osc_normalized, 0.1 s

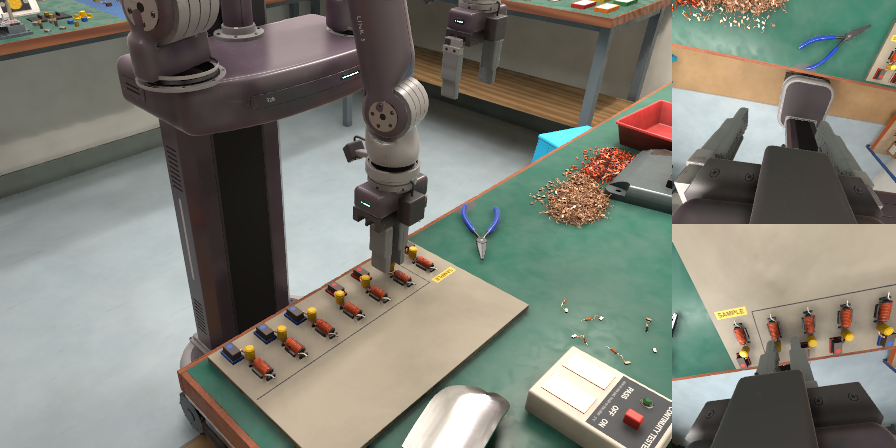R 390 -89 46, 0 0 -100, 0 -100 0, 19. L 288 216 202, -1 0 -100, 0 -100 0, 94. Base. Camera 819 -596 526, -61 58 -54, 69 72 -1

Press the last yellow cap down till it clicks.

[0.004, -0.004, -0.007, 0.000, 0.000, 0.000, 0.60, 0.000, 0.000, 0.000, 0.000, 0.000, 0.000, -1.00, 0.000, 0.000, 0.000]
